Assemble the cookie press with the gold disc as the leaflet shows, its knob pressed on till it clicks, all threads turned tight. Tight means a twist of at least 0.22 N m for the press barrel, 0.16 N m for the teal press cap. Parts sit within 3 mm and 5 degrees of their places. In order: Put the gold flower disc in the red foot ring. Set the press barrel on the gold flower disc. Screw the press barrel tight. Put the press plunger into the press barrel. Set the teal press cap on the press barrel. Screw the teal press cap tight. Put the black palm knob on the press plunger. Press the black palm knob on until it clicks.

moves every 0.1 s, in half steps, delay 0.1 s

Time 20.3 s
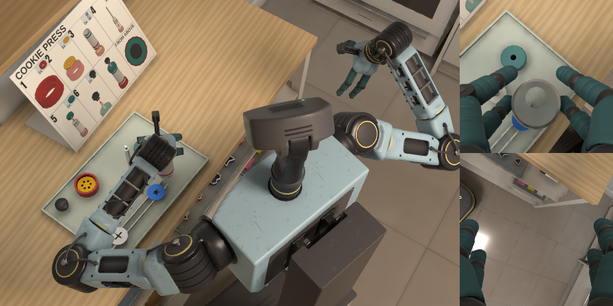C560 R587832497472591530510472595112t519434631i519566631m481566631r481434631e638831435 L461851448493582557599500513038t519527631i519473631m481469632r481531632e425828353

L416448409498482500500m500515496r500484496
L409456419498482500500m500516496e492432388
L398470438498482500500m500517496r500483496
L389494471500482500500r500483496
L386516502500482500500m500518495r500482495
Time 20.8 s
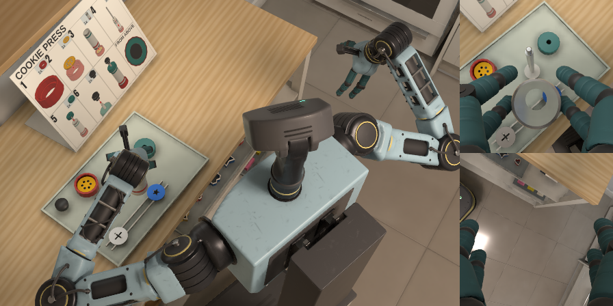C560 R587832497472591530510471595112t519434631i519566631m481566631r481434631e638831435 L443843433486582555597500525038t519527631i519473631m481469632r481531632e424817333

L384534526500482502500m500519495r500481495
L385544538500482502500
L389546542502482502500m500520495r500480494
L395544539502484502500r500479494
L411538534502486502500m500521494
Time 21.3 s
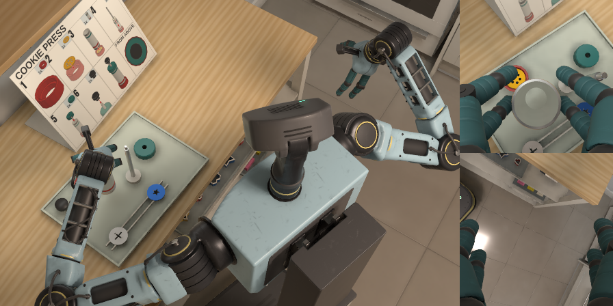C560 R587832497472591530510471595112t519434631i519566631m481566631r481434631e638831435 L421850438480582553593499536038t519527631i519473631m481469632r481531632e424820335

L426532526502488502500m500522494r500478494
L453520516r500478493
L475510508m500523494r500477493
Lm500524493
Lr500476493
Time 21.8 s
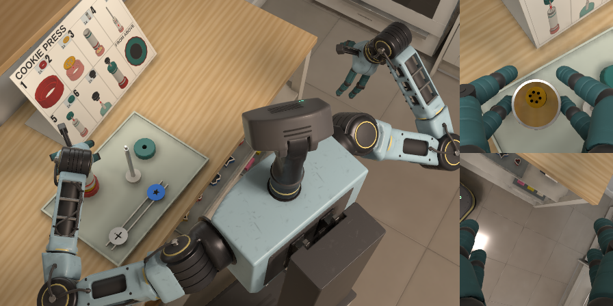C560 R587832497472591530510471595112t519434631i519566631m481566631r481434631e638831435 L409855443477582552591499541038t519527631i519473631m481469632r481530631e424822338

Lm500525493
Lm500525492r500475492
L502500498m500526492r500474492
L502502498
L502506496m500527491r500473491
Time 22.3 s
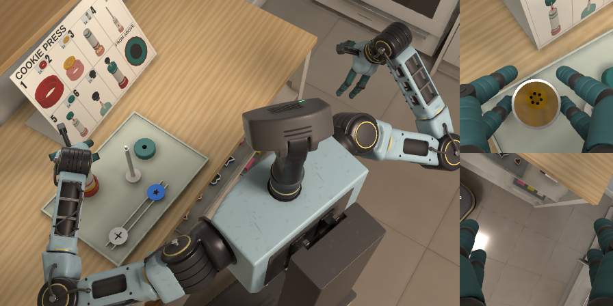C560 R587832497472591530510471595112t519434631i519566631m481566631r481434631e638831435 L408855443476582553591500542038t519527631i519473631m481470631r481530631e424822338

L502508496m500528491
L502510496r500472491
L502510498m500529491
L502508498m500529490r500471490
L502506498m500530490r500470490
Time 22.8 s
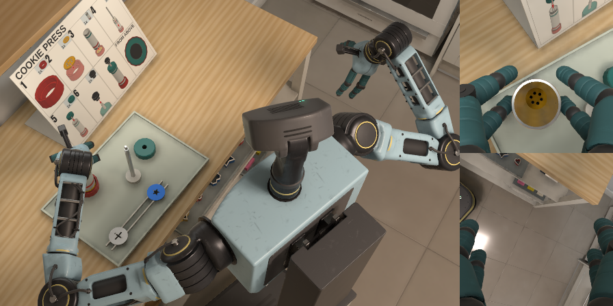C560 R587832497472591530510471595112t519434631i519566631m481566631r481434631e638831435 L409857442476582553591500542038t519527631i519473631m481470631r481530631e425823338

hold
Lm500531489r500469489
L500500498
Lr500468489
Lm500532489
Lm500532488r500467488
Lm500533488
Lr500466487
Lt500503500i500496500m500531489r500468488
Lt500512500i500488500m500522493r500477492
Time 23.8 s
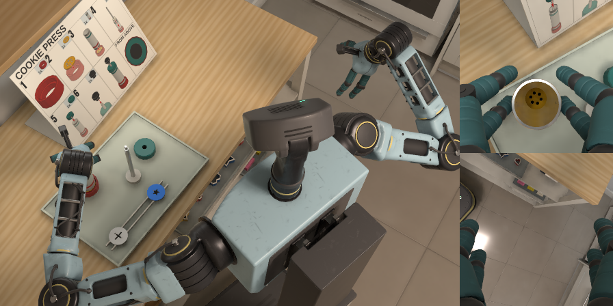C560 R587832497472591530510471595112t519434631i519566631m481566631r481434631e638831435 L409857443476582553591500542038t519528631i519473631m481470631r481530631e425823338

Li500488500m500521493r500478493
Lm500519494r500480493
Lm500518494r500481494
Lm500516495r500482495
Lm500515496r500484496
Lm500513497r500485496
Lm500512497r500487496
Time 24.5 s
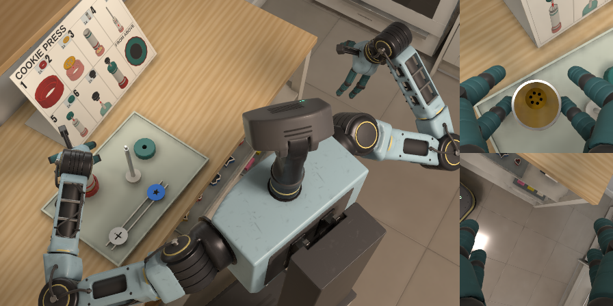C560 R587832497472591530510471595112t519434631i519566631m481566631r481434631e638831435 L409857443476582553591500542061t519539631i519461631m481469630r481531630e425823338

Lm500511498r500488497
Lm500509498r500490498
Lm500508499r500491499
Lm500506499r500493499
Lm500505500r500494499
Lm500504500r500495500
Lm500502500r500497500
Lm500501500r500498500
Lm500499500r500499500
Lr500501500
Lm500498500r500502500
Lm500497501r500503500
Lm500495501r500503501
Lm500495501r500505501
Lm500496500r500504500
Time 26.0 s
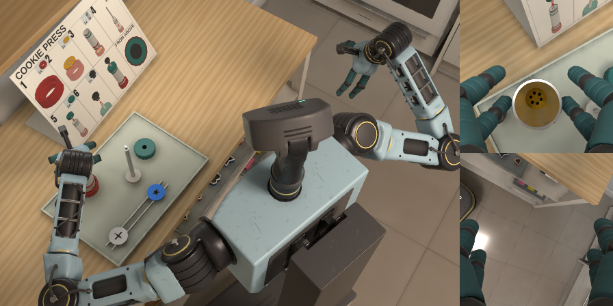C560 R587832497472591530510471595112t519434631i519566631m481566631r481434631e638831435 L409857442476582553591500542061t519539631i519461631m481463632r481537631e425823338

Lr500503500
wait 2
L500500496487480493500
L500504496473460484500
L500506496460440473500
L502504496455428466500t500495500i500505500m500505500r500495500
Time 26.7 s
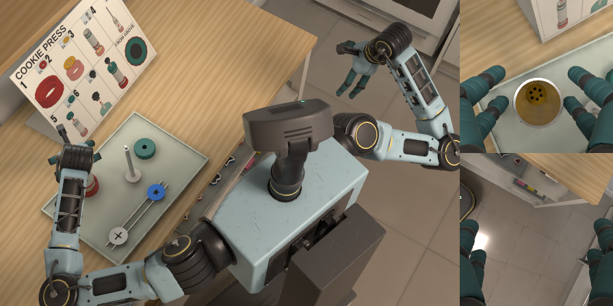C560 R587832497472591530510471595112t519434631i519566631m481566631r481434631e638831435 L408858442475588540583499555062t519539631i519461631m481461631r481539631e424824345

L503502494454422460500
L507500493458420455500t500490500i500510500m500510500r500490500
L509498491464422453500t500488500i500512500m500512500r500488500
L509498493470430454500t500488500i500512500m500512500r500488500
L508498495481452467500t500497499i500505499m500505499r500494499
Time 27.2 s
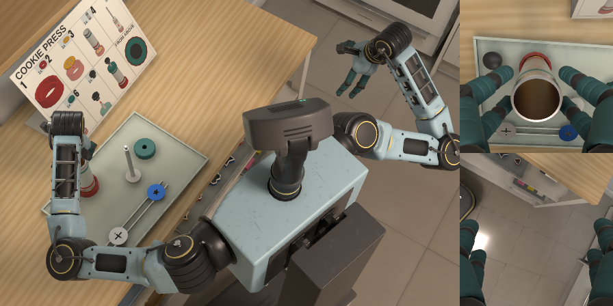C560 R587832497472591530510471595112t519434631i519566631m481566631r481434631e638831435 L409859440492600505544499590036t519526631i519473631m481472632r481528632e425825365

L506498496488474481500t500490496i500517494m500519494r500481494
Lt500482492i500529487m500532486r500468486
Lt500481493i500529487m500534486r500466485
Lt500484494m500533486
L500500498r500467485
L500508498
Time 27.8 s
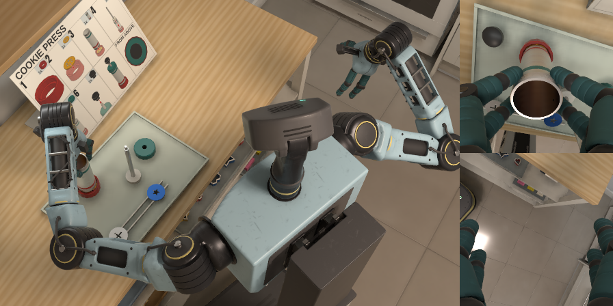C560 R587832497472591530510471595112t519434631i519566631m481566631r481434631e638831435 L410859440501600499534500594025t519521629i519479629m481474631r481526631e426824368

L500514498500506502500
L500514498502542500500e496494494
L500512498500586500500t499483493i500530485m500537482r500463481
L500512500500620500500t499480492i500534482m500541479r500459478
L500512498500638500500t499477490i500537478m500544475r500456474
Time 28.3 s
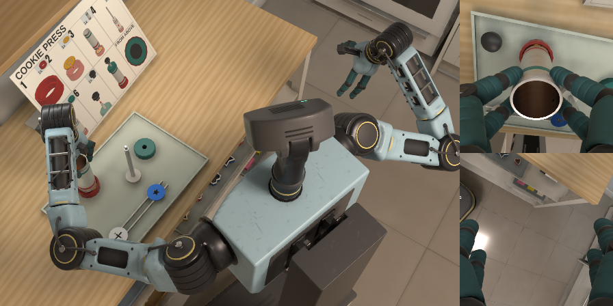C560 R587832497472591530510471595112t519434631i519566631m481566631r481434631e638831435 L410860440500600500556500583025t519520629i519479629m481474631r481526631e425823368

L500512498500644500500
L498512496500646500500m500544474
L498512496500646500500r500457475
L498512496500646500500e493486491
L496512496500646500500e493484493
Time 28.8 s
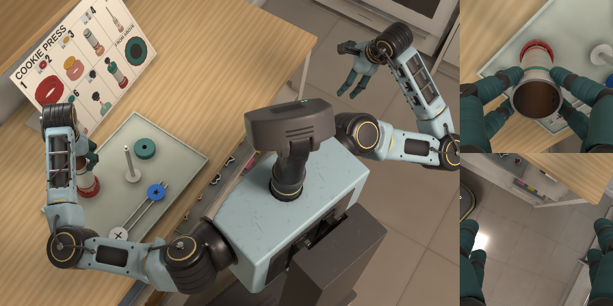C560 R588832497472591530510471595112t519434631i519566631m481566631r481434631e638831435 L411860440500600500600500502024t519520629i519480629m481474630r481526631e424821367

L496512496500646500500
L494512497500646500500
L494512497500646500500
L496512496500646500500
L496512496500646500500
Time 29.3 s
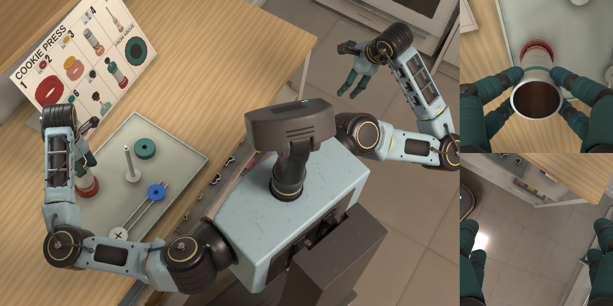C560 R587832497472591530510471595112t519434631i519566631m481566631r481434631e638831435 L411860440500600500558500418024t519520629i519480629m481474630r481526631e423818366

L496512498500646500500
L496512498500646500500
L496512500500646500500e496488496
L496512500500646500500e496488496
L498512500500646500500e496488496
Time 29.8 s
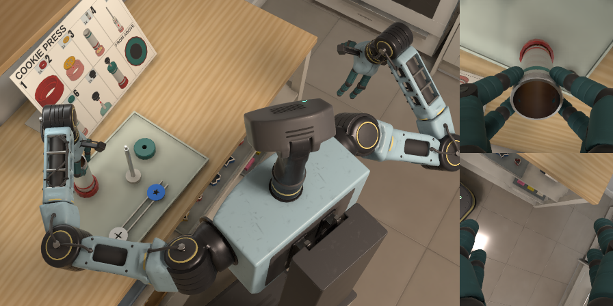C560 R587832497472591530510471595112t519434631i519566631m481566631r481434631e638831435 L410860440500600500465500407024t519520629i519480629m481475630r481526631e423816365

L498512500500646500500
L498512500500648498500
L500512500500648500500i500536480
L500512500500648500500
L502512500500646500500
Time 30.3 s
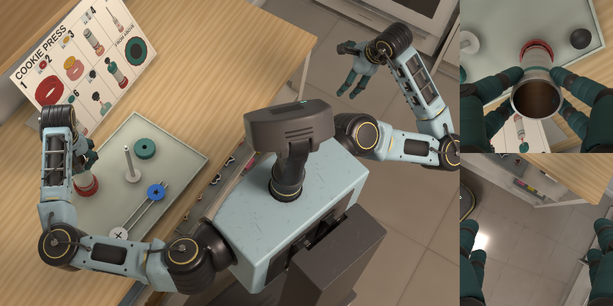C560 R587832497472591530510471595112t519434631i519566631m481566631r481434631e638831435 L410860440500600500403500478024t519520629i519480629m481474630r481526631e422814365

L502512500498646500500
L502512498498646500500e498490500
L502512498498646500500
L502512498500640500500
L502506496500604498500
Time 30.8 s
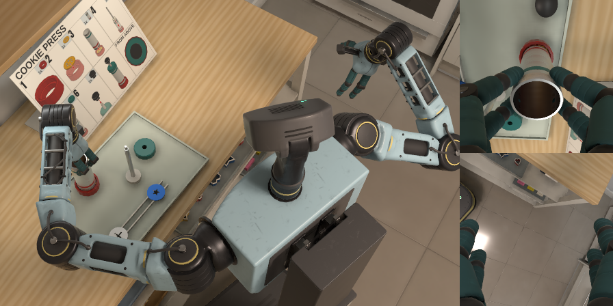C560 R587832497472591530510471595112t519434631i519566631m481566631r481434631e638831435 L410860440500600500427499568024t519520629i519480629m481475630r481526631e422812365

L502502496
hold
hold
hold
Lt500478491m501543475r501456474
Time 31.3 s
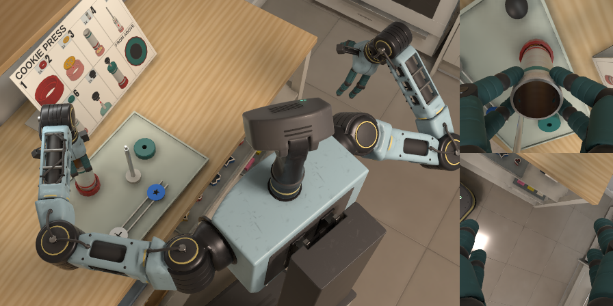C560 R587832497472591530510471595112t519434631i519566631m481566631r481434631e638831435 L410860440501600500455500589024t519520629i519480629m481474630r481526631e422812365

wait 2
L500502496498504502500t499489496i500520492m500525491r500475491
Lt499500500i500501500m500499500r500499500
L500502496498494502500t500502500i500498500m500498500r500502500
L500502496500476500500t500504500i500496500m500496500r500504500
L500502496500438500500t500508501i500492500m500494500r500506500
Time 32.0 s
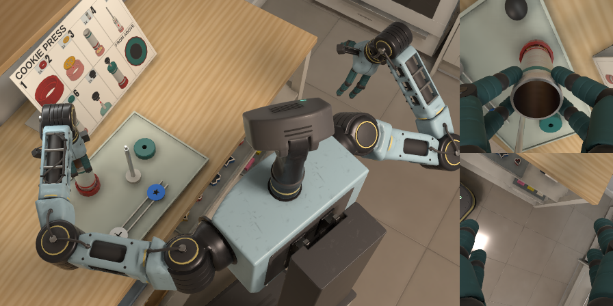C560 R587832497472591530510471595112t519434631i519566631m481566631r481434631e638831435 L410860440499600500455500589029t519523629i519478629m481472631r481528631e422812365

L502502496500400500500t499510502i500489501m500493500r500506500
L502500498500374500500r500504500
L502500498500360500500i500495501m500499500r500501500e502506502
L500500498500356500500i500498501
L500498498500354500500
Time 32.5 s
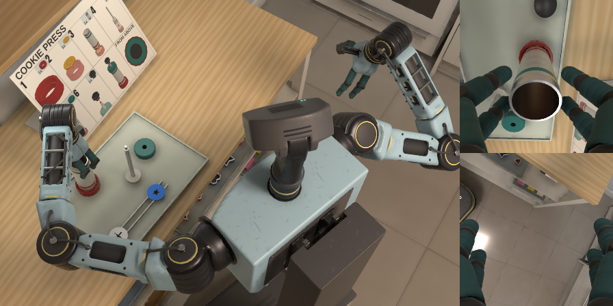C560 R587832497472591530510471595112t519434631i519566631m481566631r481434631e638831435 L410860440500600499408500539049t518533631i519467630m481466631r481534631e422813365

L500498498500356500500
L502500498500356498500
L502500498500356498500e502508502
L500500498500354500500
L500498498500354500500
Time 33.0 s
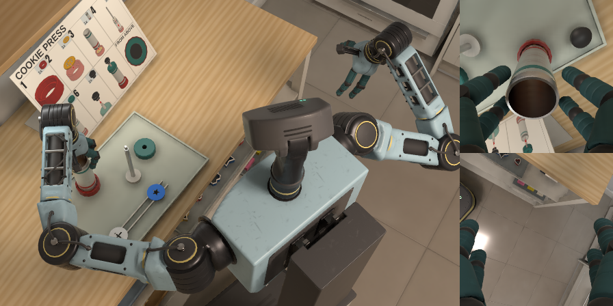C560 R587832497472591530510471595112t519434631i519566631m481566631r481434631e638831435 L410860440501600499416500445050t518533631i519467631m481467631r481533631e422815365

L500500498500354500500
L502500496500356500500
L502500496500356500500e502506498
L500498496500356500500
L500500498502354500500
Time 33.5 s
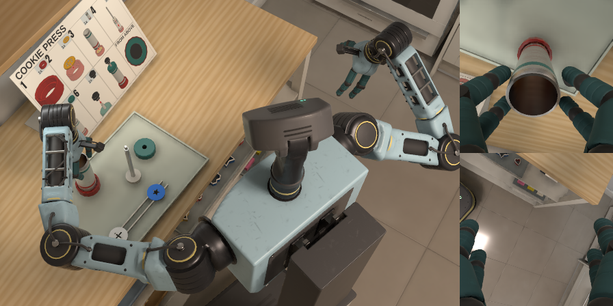C560 R587832497472591530510471595112t519434631i519566631m481566631r481434631e638831435 L410860440500600500499500400050t518533631i519467631m481467631r481533631e423817365

L500500498502354500500
L502500498500354500500
L500498498500356500500
L502500498500356500500e504512502
L502500498500356500500
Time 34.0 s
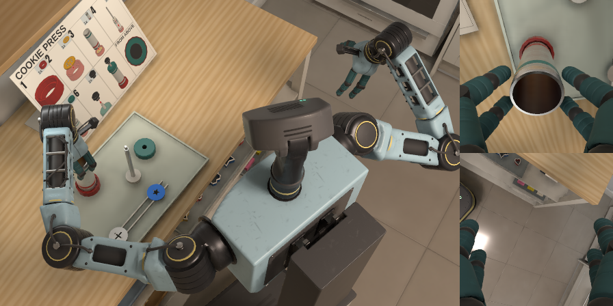C560 R587832497472591530510471595112t519434631i519566631m481566631r481434631e638831435 L410860440500600500588500452050t518533631i519467631m481467631r481533631e424819366

L502500498500354500500
L500498496500354500500
L500498496500354500500e504512504
L500498496500356500500
L502500498500356500500
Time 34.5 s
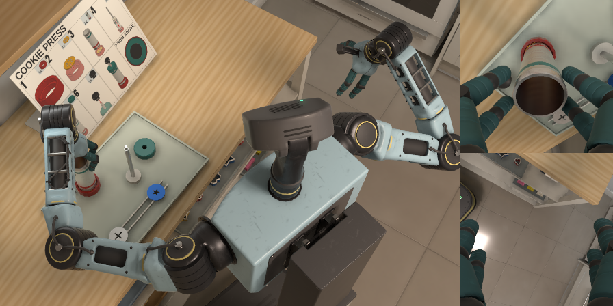C560 R587832497472591530510471595112t519434631i519566631m481566631r481434631e638831435 L410860440500600500592500538050t518533631i519467631m481467631r481533631e425822366

L502500498500356500500
L500500498500362502500t500494500i500506500m500506500r500494500
L500498496500394502500t500488500i500512500m500512500r500488500
L500496496500432500500e502502502
Lt500494498i500511497m500511497r500488497
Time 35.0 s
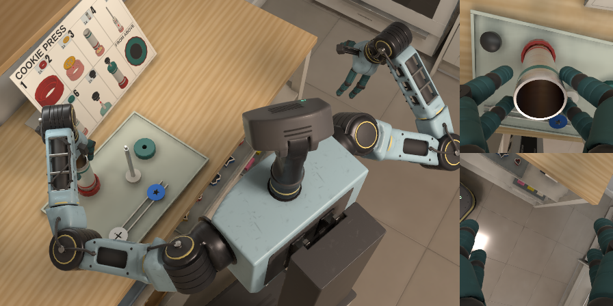C560 R587832497472591530510471595112t519434631i519566631m481566631r481434631e638831435 L410860440499600500529500596037t518526631i519473631m481473631r481527631e426825367

Lt500485494i500527489m500527489r500474489
L502504496500496500500t500474487i500541476m500542476r500459477
L502512496500506502500t500473488i500540477m500541477r500459477
L502514496500546502500t500475489
L500512498500590500500
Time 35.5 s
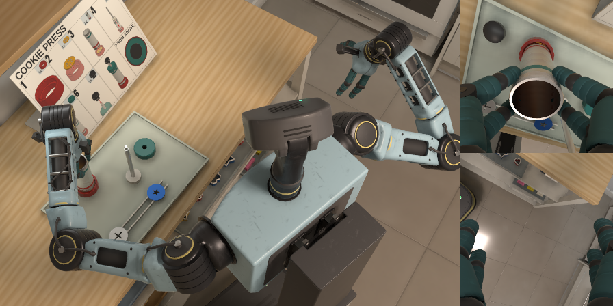C560 R587832497472591530510471595112t519434631i519566631m481566631r481434631e638831435 L410861440499600500522500598029t519523629i519477630m481476630r481524630e426824367

L500510498500628500500
L500510498500644500500
L500510496500652500500
L499510494500652500500e491484491
L499510494500654500500e491482491
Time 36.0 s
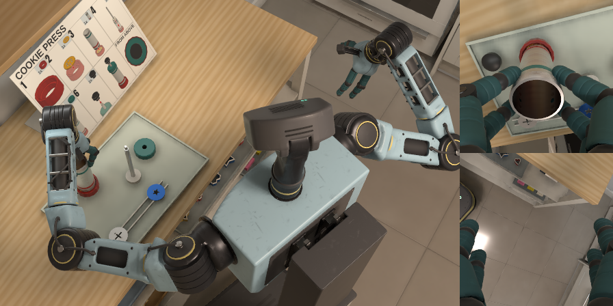C560 R587832498472591530510471595112t519434631i519566631m481566631r481434631e638831435 L410861440500600500587500549029t520522629i519478630m481476630r481524630e425822366

L500510496500654500500
L498510496500654500500
L498510496500654500500
L497510494500654500500
L497510494500654500500
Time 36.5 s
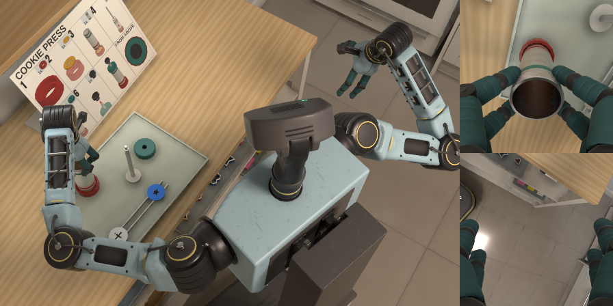C560 R587832497472591530510471595112t519434631i519566631m481566631r481434631e638831435 L410861440500600500587500451029t520522629i519478630m481476630r481524630e424819366

L497510494500654498500
L498510496500654498500
L498510496500654498500e496486496
L498510496500654500500
L498510496500654500500
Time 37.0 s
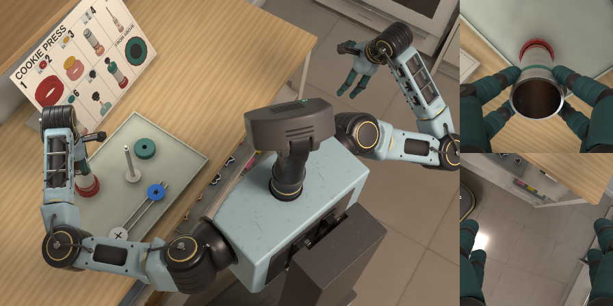C560 R587832497472591530510471595112t519434631i519566631m481566631r481434631e638831435 L410861440500600500502500400029t520522629i519478630m481476630r481524630e423817365

L498510496500654500500
L496510496498654500500
L496510496498654500500t498477490i501538478m501540478r501460477
L498510496498652500500i501538478m501540478r501460477
L498510498498652498500i501538479m501540478r501460477
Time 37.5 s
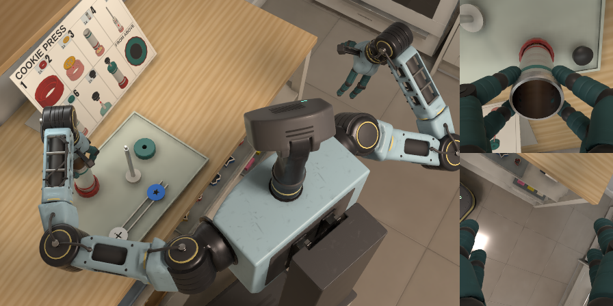C560 R587832497472591530510471595112t519434631i519566631m481566631r481434631e638831435 L410861440500600500415500447029t520523629i519478630m481476630r481524630e422815365

L498510498498654500500i501538479m501540478r501460477e498490498
L498510498498654500500i501538479m501540478r501460477e498490498
L498510498498654500500i501538479m501540478r501460477e498488498
L500510498498654500500i501538479m501540478r501460477e498490498
L500510498498654500500i502538479m501540478r501460477
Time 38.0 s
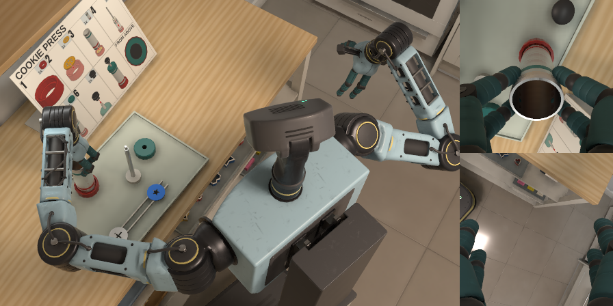C560 R587832497472591530510471595112t519434631i519566631m481566631r481434631e638831435 L410861440500600500410500545029t519523629i519478630m481476630r481524630e422813365

L500510498500646500500i502538478m502540477r502460476
L500506498500608500500i502538478m502540477r502460476
L500500498i502538479m502540478r502460477
L500500498500528502500i502538478m502540477r502460477
Li502538479m502540478r502460477
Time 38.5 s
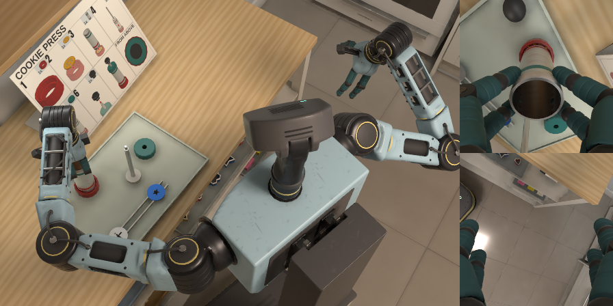C560 R587832497472591530510471595112t519434631i519566631m481566631r481434631e638831435 L410861440500600500466500594029t519523629i519478630m481476630r481524630e422812364

Li502538479m502540478r502460477
Li502538479m502540478r502460477
Li502538478m502540477r502460476
Li502538478m502540477r502460476
Lt499482494i502530486m502532485r502468485
L500500498500502500500t500494499i501511497m501512497r501488497
Lt500501500i500499500m500499500r500501500
L500500498500494500500t500503500i500497500m500497500r500503500
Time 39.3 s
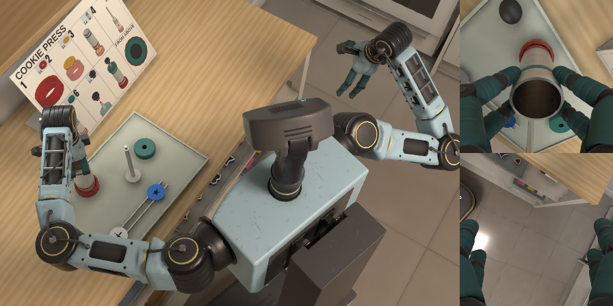C560 R587832497472591530510471595112t519434631i519566631m481566631r481434631e638831435 L410861440500600500469500595031t520524630i519477630m481476630r481525630e422812364

L500500496500476500500t500504500i500495500m500495500r500504500
L500500496500436500500t499507500i500492500m500493500r500506500
L500500496500398500500t499508501i500491501m500493501r500507501
L500500498500370500500t499505501i500494501m500496501
L502500498500358500500i500498501r500502501e502506500
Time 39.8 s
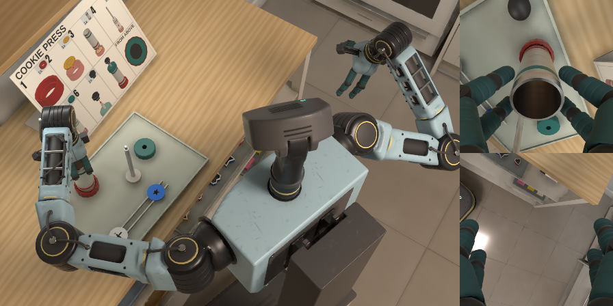C560 R587832497472591530510471595112t519434631i519566631m481566631r481434631e638831435 L410861440500600500438500579048t519532630i519468630m481468630r481532631e422813364

L502500498500354500500
L502500498500352500500
L500500498500352500500
L500498498500352500500
L500500498500352500500e502506502
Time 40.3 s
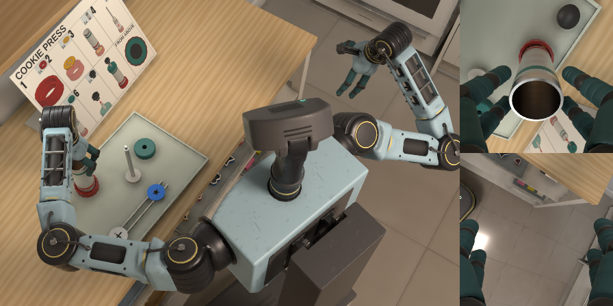C560 R587832497472591530510471595112t519434631i519566631m481566631r481434631e638831435 L410861440500600500400500492050t519533631i519467631m481467631r481533631e422814365

L500500498500350500500
L500498498500350500500
L502498498500350500500
L502500498500352500500
L502500498502352500500e502508500
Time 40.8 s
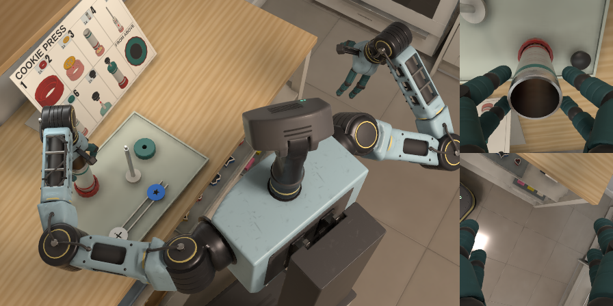C560 R587832497472591530510471595112t519434631i519566631m481566631r481434631e638831435 L410861440500600499454499411050t519533631i519467631m481467631r481533631e423816365

L500500498502352500500
L500498496502352500500
L500500496500352498500
L502500496500352498500
L500498498500350500500
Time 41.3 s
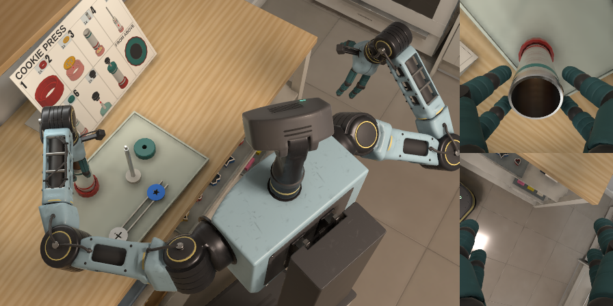C560 R587832497472591530510471595112t519434631i519566631m481566631r481434631e638831435 L410861440500600500550500413050t519533631i519467631m481467631r481533631e423818365

L500500498500350500500e502508502
L502500498500352500500
L502498498500352500500
L502498498500352500500
L500500498500352500500
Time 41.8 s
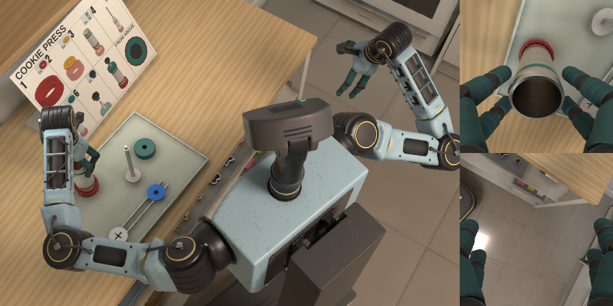C560 R587832497472591530510471595112t519434631i519566631m481566631r481434631e638831435 L410861440500600500600500496050t519533631i519467631m481467631r481533631e424820366

L500500498500352500500
L500500496500350502500
L502500496500350500500e506514501
L502498498500358500500t500494500i500506500m500506500r500494500
L502494498500392500500t500488500i500512500m500512500r500488500
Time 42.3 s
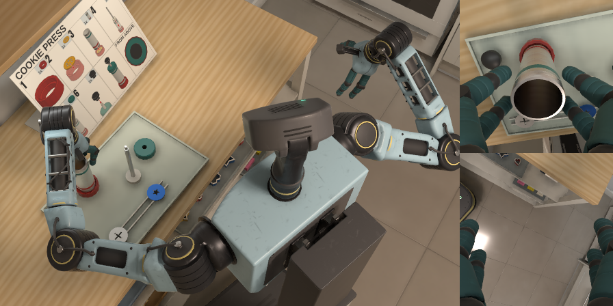C560 R587832497472591530510471595112t519434631i519566631m481566631r481434631e638831435 L410861440500600500557500582049t519533631i519467631m481467631r481533631e425824366

L500490500500432500500t500491500i500508500m500508500r500492500
Lt500493499i500512497m500512498r500487497
Lt500484494i500528488m500528489r500472488
L500504498500496500500t500473487i500543476m500542476r500458476
L502512498500506500500t500472486i500543474m500543474r500457474
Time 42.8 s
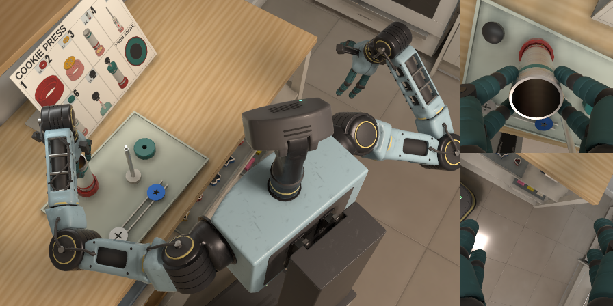C560 R587832497472591530510471595112t519434631i519566631m481566631r481434631e638831435 L410861440500600500521500598032t519524630i519476630m481476631r481524631e426824367

L502514498500544500500t499474488m500541475r500458475
L502508498500590502500
L500508496500626502500i500542475
L498506496500646500500i500541476e491482493
L498506496500652500500
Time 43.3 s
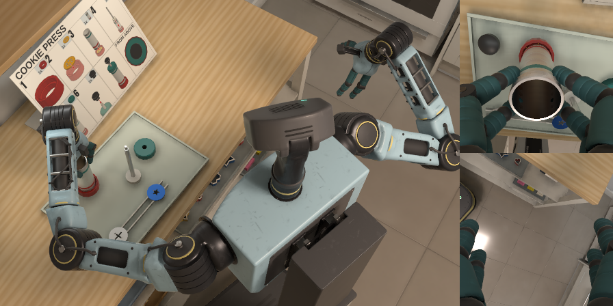C560 R587832497472591530510471595112t519434631i519566631m481566631r481434631e638831435 L410862440500600500561500579030t520523629i519477630m481477630r481523630e425823367

L498506496500654500500
L498506496500654500500
L497506494500654500500
L498506496500652500500
L498506496500652500500
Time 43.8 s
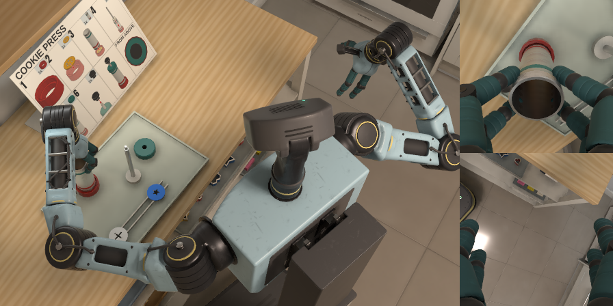C560 R587832497472591530510471595112t519434631i519566631m481566631r481434631e638831435 L410862440500600500599500489030t520523629i519477630m481477630r481523630e424820366

L500506496500654498500e494482497
L498506496500654498500
L498506496500654498500
L498506496500654498500
L500506496500654500500
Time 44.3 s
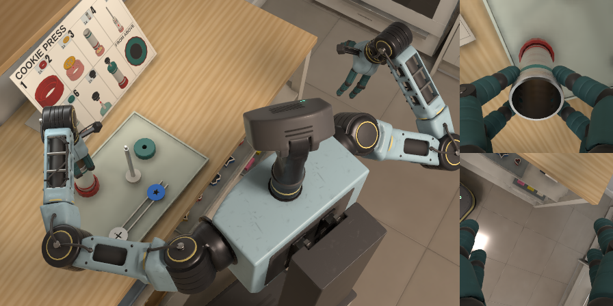C560 R587832497472591530510471595112t519434631i519566631m481566631r481434631e638831435 L410862440500600500542500409030t520523629i519477630m481477630r481523630e423817365

L500508496500654500500
L500508496500654500500
L500506496498654500500
L500506496498654500500e496486502
L500508496498654500500
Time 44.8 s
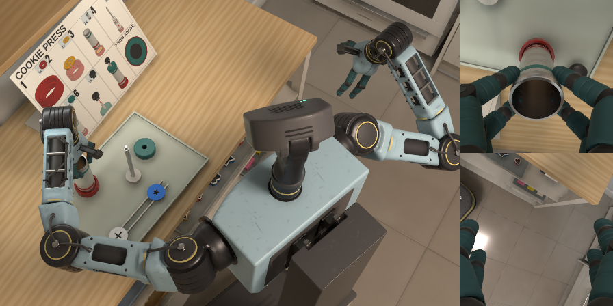C560 R587832497472591530510471595112t519434631i519566631m481566631r481434631e638831435 L410862440500600500444500417030t520523629i519476630m481477630r481523630e423816365

L500508496498652500500
L500508496498652500500
L500508496498652500500
L498508496498654500500
L498508496500654500500
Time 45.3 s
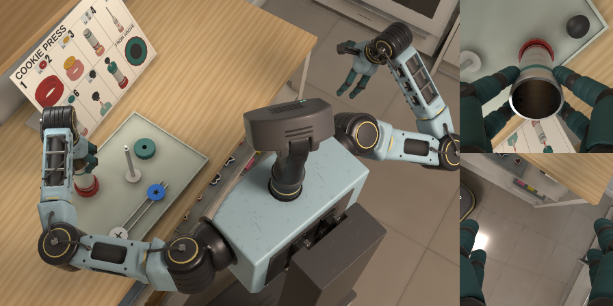C560 R587832497472591530510471595112t519434631i519566631m481566631r481434631e638831435 L410862440500600500400500505030t520523629i519477630m481477630r481523630e422814365

L498508496500654500500e498492498
L500508496500654502500e496486498
L498506496500646502500e498490496
L498502496500608502500i501542476m501541476r501459476
L498498496i501542476m501540476r501459476
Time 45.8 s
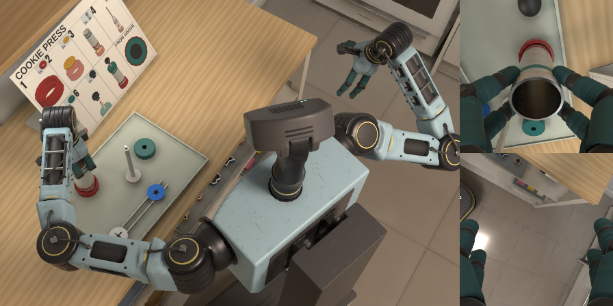C560 R587832497472591530510471595112t519434631i519566631m481566631r481434631e638831435 L410862440500600500451500587030t520523629i519477630m481477630r481523630e422812364

L498496496500528502500i501542475m501541476r501459475
Li501542475m501541476r501459475
Li501542475m501541476r501459475
Li501542476m501541476r501459476
L502498498500500500500i501542476m501541476r501459476
